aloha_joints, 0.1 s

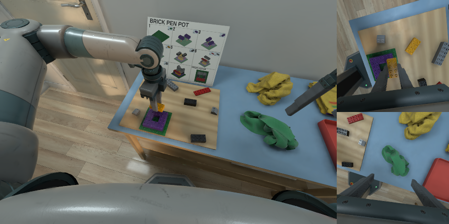R joints 101 82 -76 134 109 -107 54, 369 -419 237, 0 0 -100, 0 -100 0, 128. L joints 90 29 -94 124 87 -87 -13, 470 81 84, 0 0 -100, 96 -29 1, 30. Torso joints 611. Camera 124 4 563, 55 4 -84, 7 -100 0
[1.568, 0.510, -1.635, 2.158, 1.524, -1.514, -0.220, 0.24, 1.758, 1.439, -1.323, 2.338, 1.898, -1.860, 0.951, 1.00, 0.611]

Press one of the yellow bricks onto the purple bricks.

[1.536, 0.544, -1.659, 2.184, 1.477, -1.498, -0.137, 0.16, 1.758, 1.439, -1.323, 2.336, 1.898, -1.861, 0.949, 1.00, 0.611]
